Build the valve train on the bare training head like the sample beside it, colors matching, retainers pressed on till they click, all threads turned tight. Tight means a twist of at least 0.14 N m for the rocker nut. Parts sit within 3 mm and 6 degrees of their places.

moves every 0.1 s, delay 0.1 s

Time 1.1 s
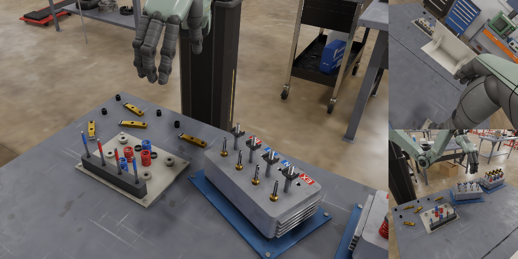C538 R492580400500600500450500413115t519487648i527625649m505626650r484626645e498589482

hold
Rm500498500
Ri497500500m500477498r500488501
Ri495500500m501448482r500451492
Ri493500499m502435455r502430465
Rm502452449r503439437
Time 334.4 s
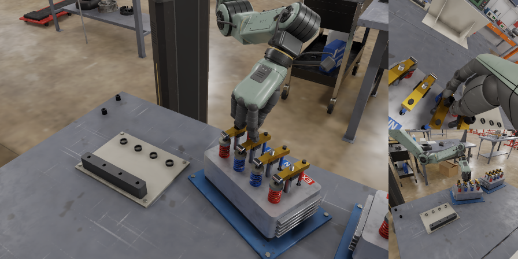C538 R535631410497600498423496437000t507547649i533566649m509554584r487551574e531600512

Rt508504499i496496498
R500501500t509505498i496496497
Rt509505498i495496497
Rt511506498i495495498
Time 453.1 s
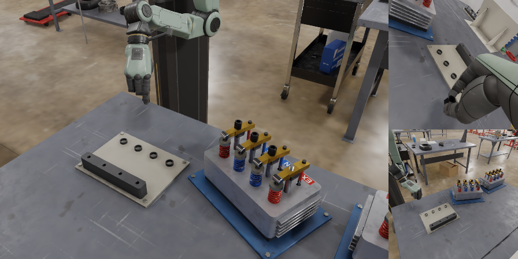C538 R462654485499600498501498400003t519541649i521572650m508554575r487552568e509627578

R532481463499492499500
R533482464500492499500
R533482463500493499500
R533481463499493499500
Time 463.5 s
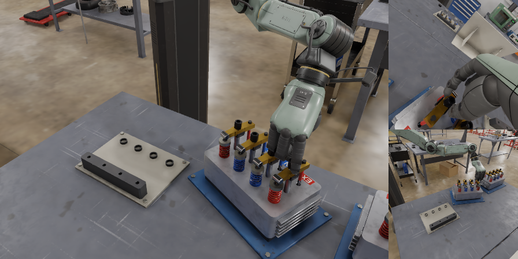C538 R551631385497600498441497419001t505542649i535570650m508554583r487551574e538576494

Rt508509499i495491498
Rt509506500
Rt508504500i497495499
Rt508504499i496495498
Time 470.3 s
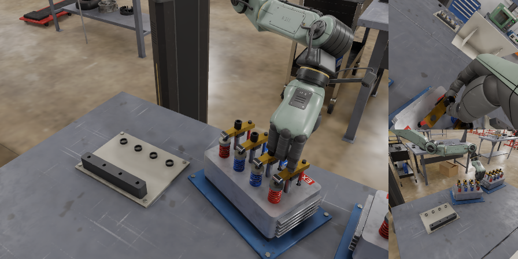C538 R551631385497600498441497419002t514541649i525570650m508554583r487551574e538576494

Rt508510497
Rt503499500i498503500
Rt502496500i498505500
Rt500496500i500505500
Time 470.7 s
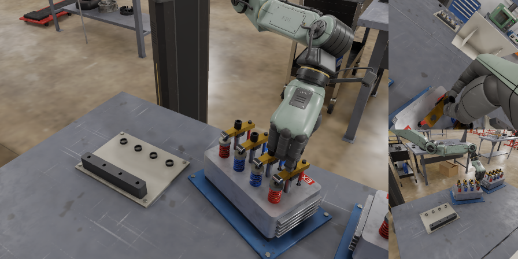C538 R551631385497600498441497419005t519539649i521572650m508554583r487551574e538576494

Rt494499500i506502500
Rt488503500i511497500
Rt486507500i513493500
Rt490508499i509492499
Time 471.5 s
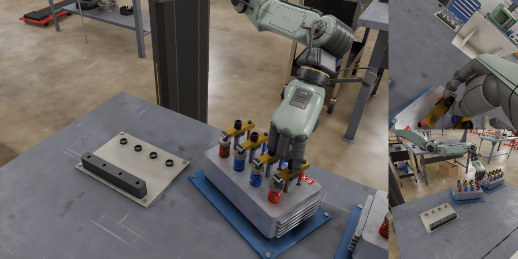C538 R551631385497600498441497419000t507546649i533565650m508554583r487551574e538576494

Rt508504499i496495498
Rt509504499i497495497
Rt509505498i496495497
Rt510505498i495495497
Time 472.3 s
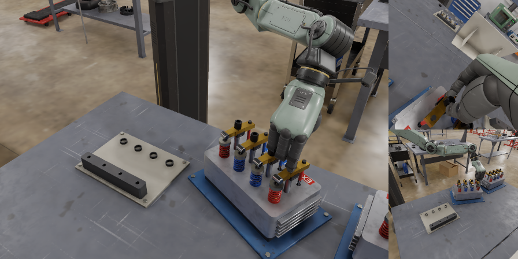C538 R551631385497600498441497419003t515540649i523571650m508554583r487551574e538576494

Rt504500500i498501500
Rt503497500i500504500
Rt502496499i500505499
Rt496498499i503503499
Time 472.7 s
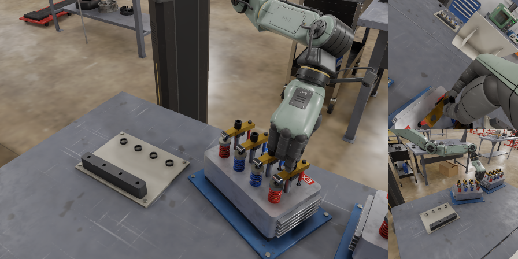C538 R551631385497600498441497419007t520538649i521573650m508554583r487551574e538576494

Rt490501500i509500500
Rt486506500i513495500
Rt487508500i511493500
Rt495508500i505492500
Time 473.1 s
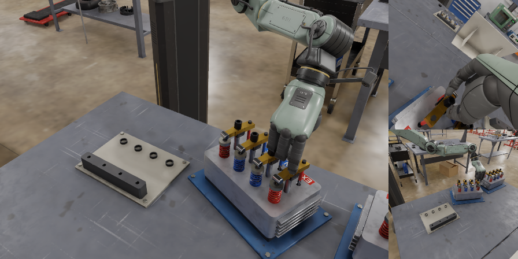C538 R551631385497600498441497419005t509539649i532572650m508554583r487551574e538576494

Rt502509500i498492499
Rt508509499i495491498
Rt509506499
Ri496495498
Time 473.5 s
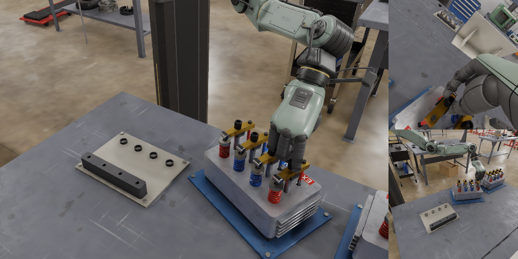C538 R551631385497600498441497419000t507547649i533566650m508554583r487551574e538576494

Rt508504499
R500500500t509504499i496496498
Rt509505499i495495498
Rt510506498i494495497
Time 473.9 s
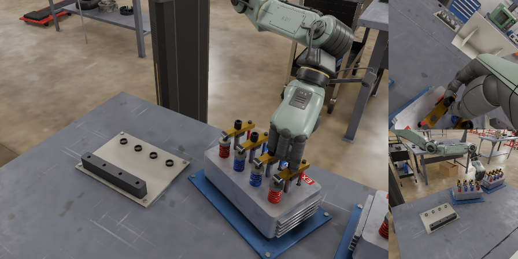C538 R551631385497600498441497419000t510544649i530568650m508554583r487551574e538576494

Rt511507497i495494497
Rt511508497i496494497
hold
Rt505500500i498501500
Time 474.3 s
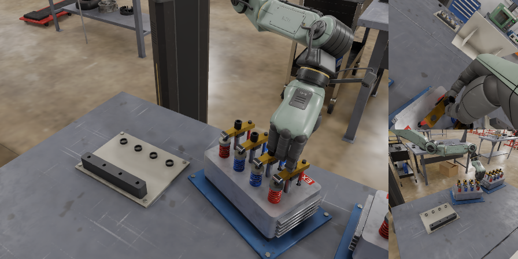C538 R551631385497600498441497419003t516540649i523571650m508554583r487551574e538576494

Rt503498500i499503500
Rt502496500i499505500
Rt499497500i501504500
Rt493500500i507501500
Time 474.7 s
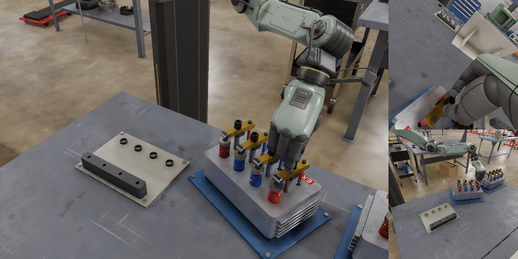C538 R551631385497600498441497419008t520537649i521574650m508554583r487551574e538576494

Rt487504500i512497500
Rt486508500i513493500
Rt491508500i507493500
Rt500509499i501492499
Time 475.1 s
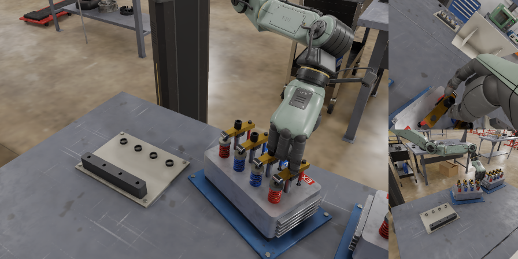C538 R551631385497600498441497419003t506541650i535571650m508554583r487551574e538576494

Rt507510499i496491498
Rt509509499i495491498
Rt508504500i496495499
Rt508504499i496495498
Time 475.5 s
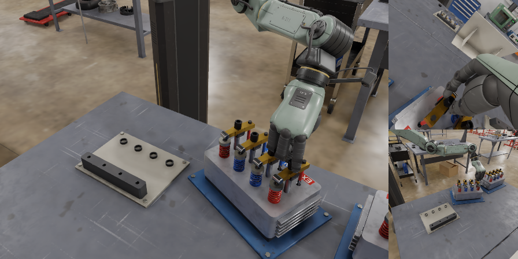C538 R551631385497600498441497419000t508546649i533566650m508554583r487551574e538576494

Rt509504499i496495498
Rt509505498i495495497
Rt510505498i495495497
Rt511506498i495495497
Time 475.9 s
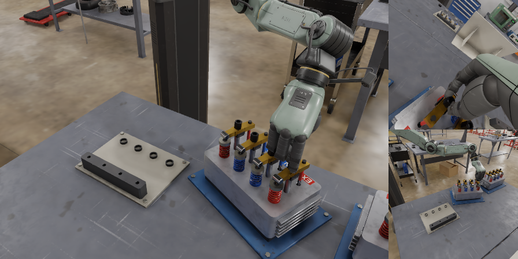C538 R551631385497600498441497419000t511543649i528568650m508554583r487551574e538576494

Ri495494498
Rt510509498
hold
Rt504499500i499502500
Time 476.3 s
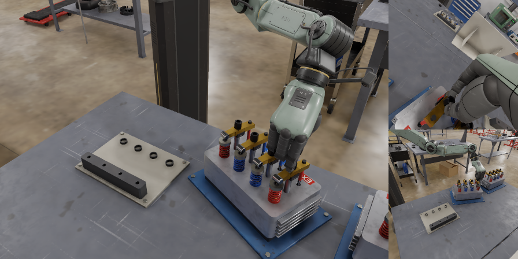C538 R551631385497600498441497419003t517540650i522571650m508554583r487551574e538576494

Rt502496499i499505499
Rt501496499
Rt495498499i504503499
Rt489502500i510499500
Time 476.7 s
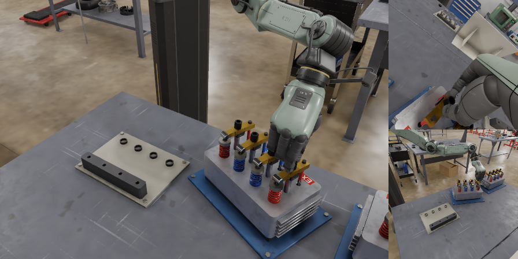C538 R551631385497600498441497419009t520536649i521575649m508554583r487551574e538576494

Rt485507500i513494500
Rt489509500i510492500
Rt497509500i504492500
Rt505509499i498492499
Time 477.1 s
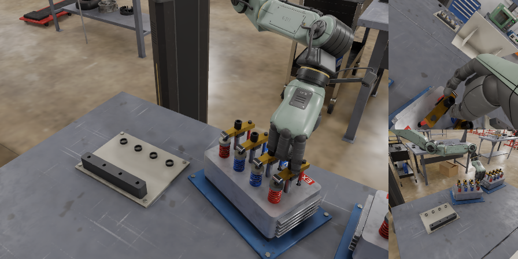C538 R551631385497600498441497419000t505543649i535569650m508554583r487551574e538576494

Rt508509499i495491498
Rt508505500i495494499
R500500500t508504500
Rt508504499i496495498
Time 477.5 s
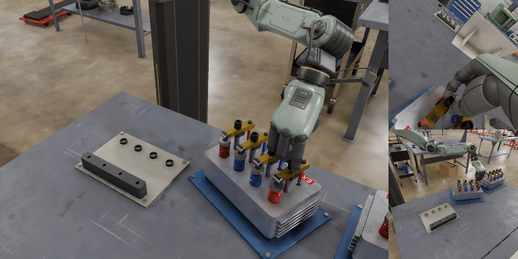C538 R551631385497600498441497419000t508546649i532566650m508554583r487551574e538576494

Rt509505498i496495497
Rt509505498i495495497
Rt510506498i495495497
Rt511507498i495494497
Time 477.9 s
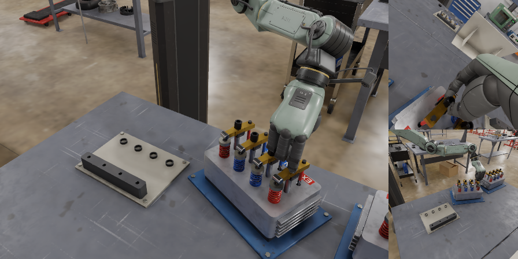C538 R551631385497600498441497419000t511542649i527569650m508554583r487551574e538576494

Rt511508498
Ri498493498
Rt505500499i498501500
Rt503497499i498504500
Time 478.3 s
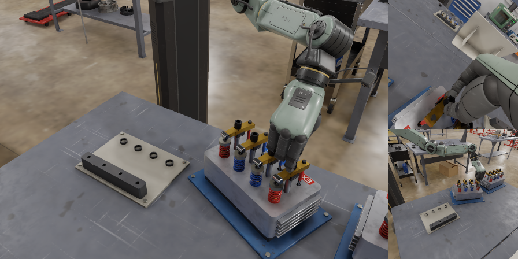C538 R551631385497600498441497419004t518540650i522571650m508554583r487551574e538576494

Rt502496500i499505500
Rt497497500i502504500
R500500500t491500500i508500500
Rt486505500i512496500
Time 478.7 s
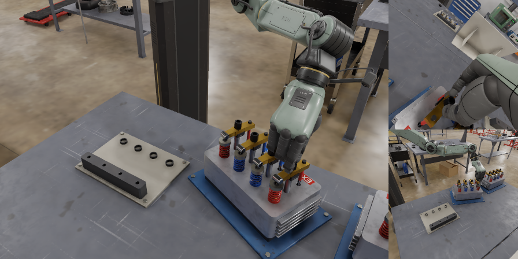C538 R551631385497600498441497419010t519536649i522576650m508554583r487551574e538576494

Rt487508500i512493500
Rt493509500i506492500
Rt501509499i500492498
Rt507510499i495491498
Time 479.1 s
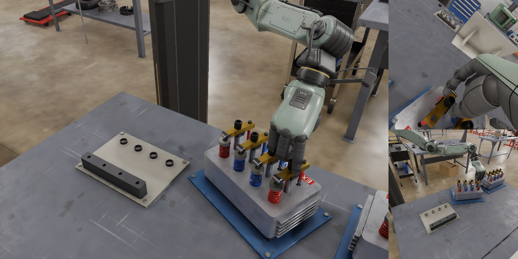C538 R551631385497600498441497419000t505544649i535568650m508554583r487551574e538576494

Rt508508499i495492498
Rt508504500i496495499
Rt508504499
Rt509504499i496495497
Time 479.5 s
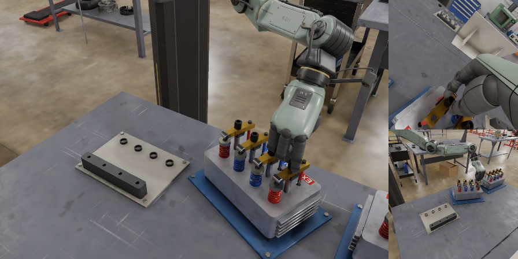C538 R551631385497600498441497419000t508546649i531567650m508554583r487551574e538576494

Rt510505498i496495497
Rt510505498i495495497
Rt511506498i495495498
Rt510507498i495494498
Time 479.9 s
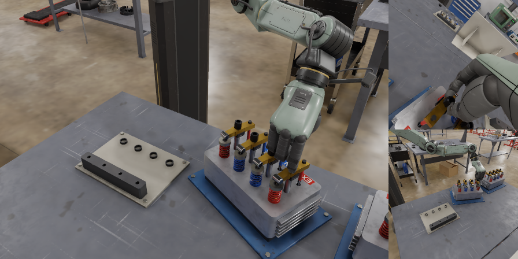C538 R551631385497600498441497419001t512542649i527569650m508554583r487551574e538576494

Rt510509498
hold
Rt504499500i499503500
Rt502496499i499505499
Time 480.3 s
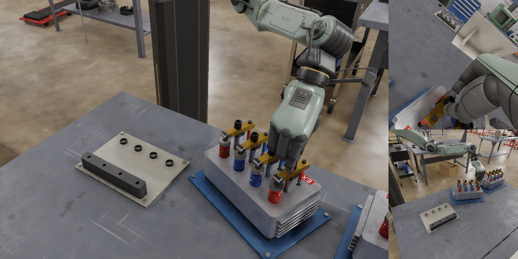C538 R551631385497600498441497419004t519540650i522571650m508554583r487551574e538576494

Rt500496499i500505499
Rt493499500i505502500
Rt488503500i511498500
Rt486507500i513493500
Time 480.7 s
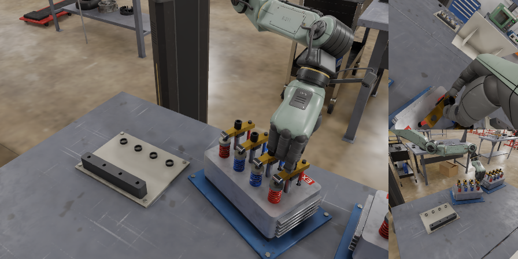C538 R551631385497600498441497419009t516536649i524576650m508554583r487551574e538576494

Rt490508500i509492500
Rt498508500i502492500
Rt505509499i497491498
Rt509510499i495491498
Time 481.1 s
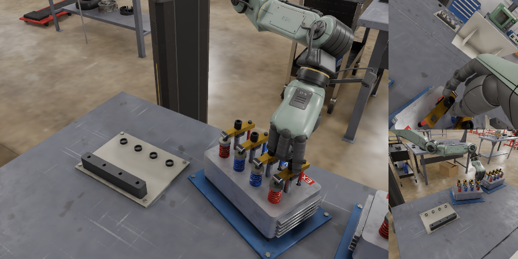C538 R551631385497600498441497419000t505545649i535567650m508554583r487551574e538576494

Rt508505499i496495498
Rt508504499i496495498
Rt508504499i496496498
R500500500t509505499i496495498
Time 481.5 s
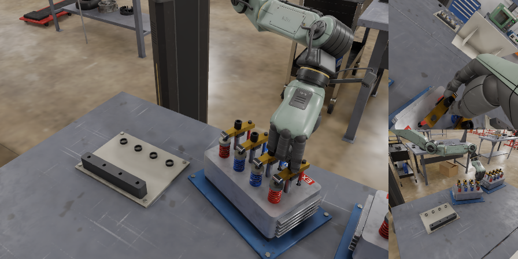C538 R551631385497600498441497419000t509545649i531567650m508554583r487551574e538576494

Rt510505498i495495497
Rt511506498i495495497
Rt511507497i495494497
Rt510508498i496493498
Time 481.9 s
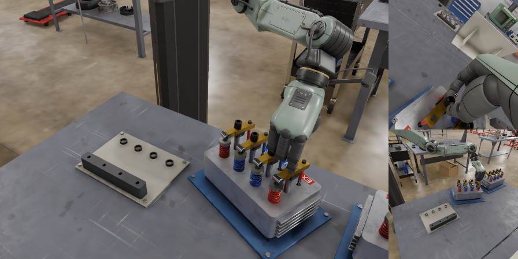C538 R551631385497600498441497419002t513541649i526570650m508554583r487551574e538576494

hold
Rt504500500i498502500
Rt503497500i499505500
Rt501496500
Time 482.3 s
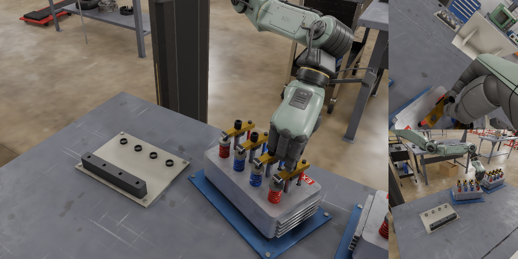C538 R551631385497600498441497419005t519539649i521572650m508554583r487551574e538576494

Rt497498500i503503500
Rt490501500i509499500
Rt486506500i513495500
Rt487508499i511493499
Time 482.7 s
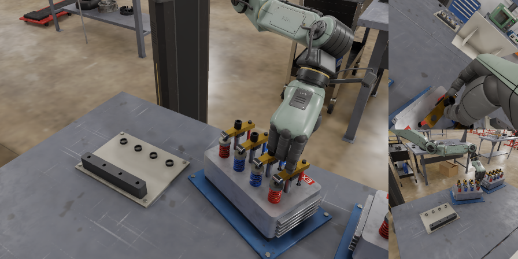C538 R551631385497600498441497419008t514537649i527575650m508554583r487551574e538576494

Rt495509499i505493499
Rt503509499i499492498
Rt508509499i495491498
Rt509505500
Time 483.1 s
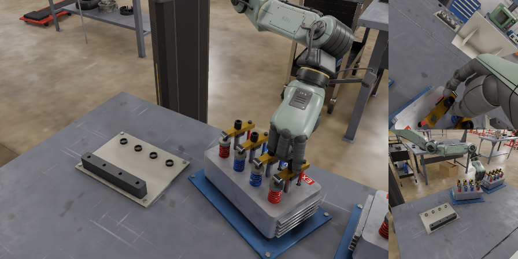C538 R551631385497600498441497419000t506546649i534566649m508554583r487551574e538576494

Ri496495499
Rt508504499
Rt509505499i496495498
Rt509505498i495495497
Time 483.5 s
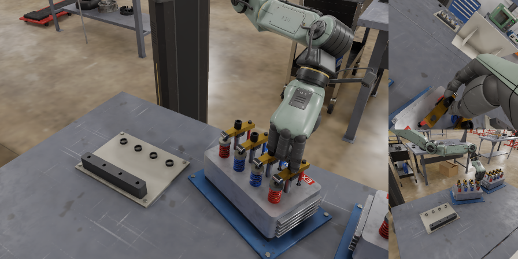C538 R551631385497600498441497419000t509545649i531567650m508554583r487551574e538576494

Rt510506498i494495497
Rt511507498i495495498
Rt511508498i496494498
hold
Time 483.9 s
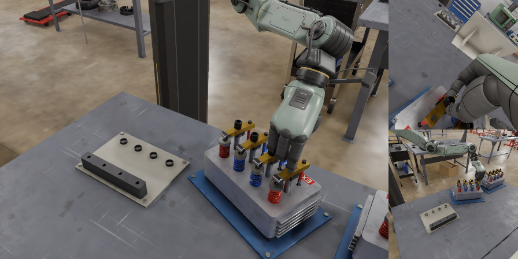C538 R551631385497600498441497419002t514541649i524570650m508554583r487551574e538576494

Rt505500500i497501500
Rt503498500i498503500
Rt503496499i499505499
Rt499497499i501504499
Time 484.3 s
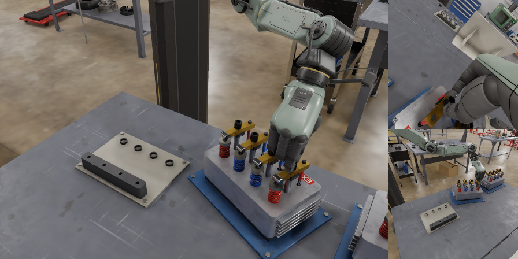C538 R551631385497600498441497419006t519538650i521573650m508554583r487551574e538576494

Rt493500499i507501500
Rt487504500i512497501
Rt486508500i513493500
Rt491508500i507492499
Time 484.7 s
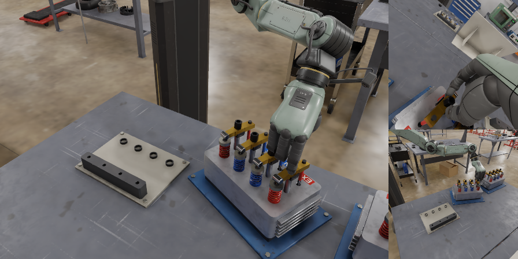C538 R551631385497600498441497419006t511538649i530574650m508554583r487551574e538576494

Rt500509500i501492499
Rt506509499i496491498
Rt508509499i495491498
Rt508505500i496495499
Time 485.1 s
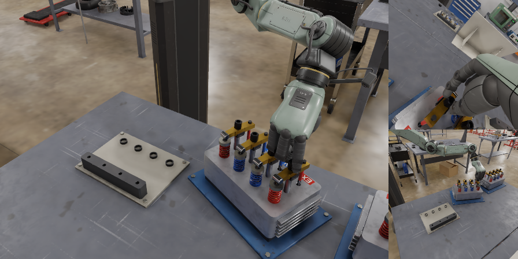C538 R551631385497600498441497419000t507547649i533565650m508554583r487551574e538576494

R500500500i496495498
Rt509504499i496496498
Rt510505498i496496497
Rt510505497i495495497
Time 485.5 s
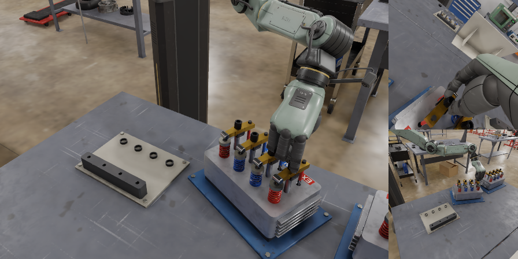C538 R551631385497600498441497419000t509544649i530568650m508554583r487551574e538576494

Rt511506497i495494497
Rt511507498i495494498
hold
Rt508510498i498493498
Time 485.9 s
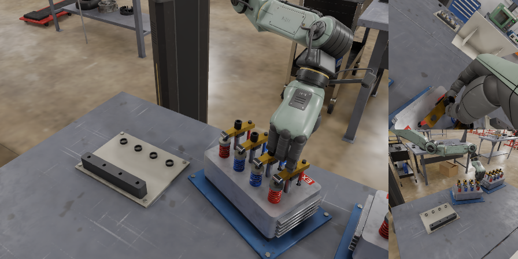C538 R551631385497600498441497419003t516540649i523570650m508554583r487551574e538576494

Rt504499500i498502500
Rt503496500i499505500
Rt501496500
Rt495498500i504503500
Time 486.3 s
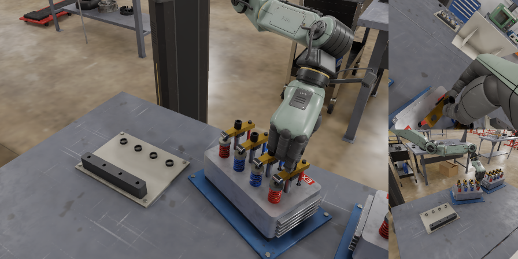C538 R551631385497600498441497419007t520537649i521574650m508554583r487551574e538576494

Rt489502500i510499500
Rt486507500i513494500
Rt489509499i510492499
Rt496509499i504492499
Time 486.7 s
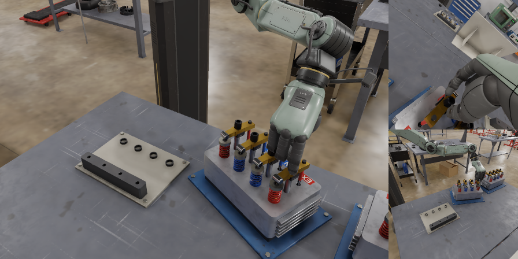C538 R551631385497600498441497419004t508540650i533572650m508554583r487551574e538576494

Rt504509499i498492498
Rt508509499i495491498
Rt508505500i495494499
Rt508504500i496495499
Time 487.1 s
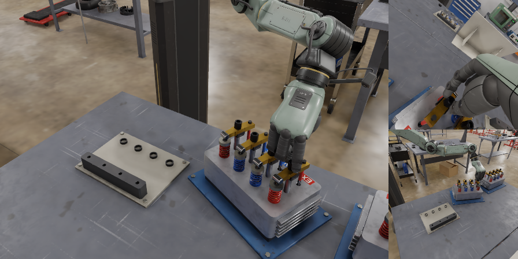C538 R551631385497600498441497419000t507547649i533565650m508554583r487551574e538576494

Rt508504499i496495498
Rt509505499i496495498
R500501500t509505498i495495497
Rt510506498i495495497
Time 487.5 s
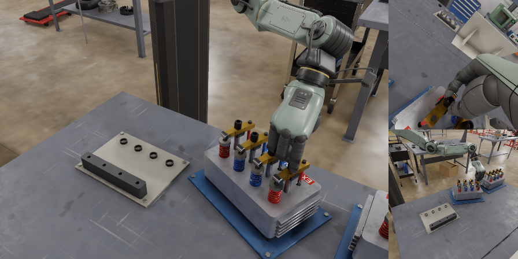C538 R551631385497600498441497419000t510543649i529568650m508554583r487551574e538576494

Rt511507497i495495497
Rt511508497i496494497
Ri498493498
Rt505500500i498501500
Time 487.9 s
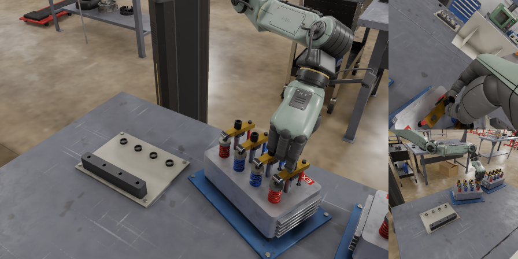C538 R551631385497600498441497419003t517540649i522571650m508554583r487551574e538576494

Rt503497500i499504500
Rt502496500i499505500
Rt498498500i502504500
Rt491501500i508501500
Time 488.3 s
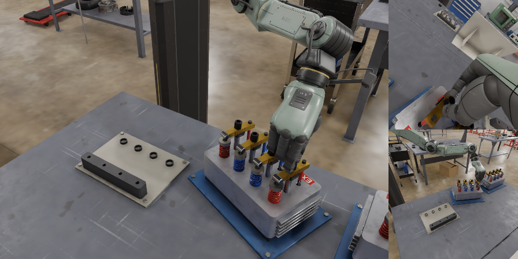C538 R551631385497600498441497419009t520537649i521575650m508554583r487551574e538576494

Rt486505500i512496500
Rt486508500i512493500
Rt493508500i506492500
Rt501509499i500492499
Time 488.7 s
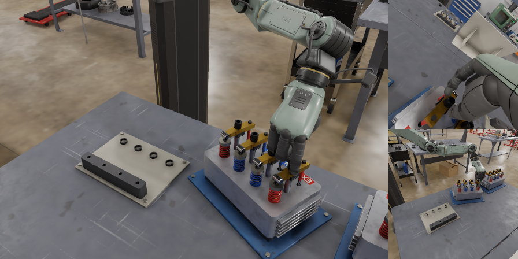C538 R551631385497600498441497419002t505541649i534571650m508554583r487551574e538576494

Rt508510499i496490498
Rt508508499i495491498
Rt508504500i496495499
Rt508504499i496496498
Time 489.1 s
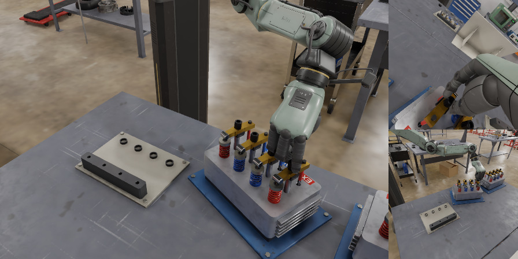C538 R551631385497600498441497419000t507547649i532565650m508554583r487551574e538576494

Rt509504499i496496497
Rt510505498i496496497
Rt510505498i495495497
Rt511506498i495494498
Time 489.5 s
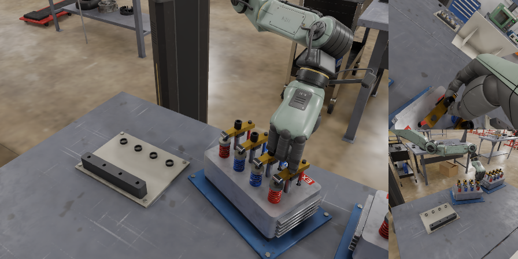C538 R551631385497600498441497419000t511543649i529569650m508554583r487551574e538576494

Rt511507498i495494498
hold
Rt508510497
Rt504499500i499503500
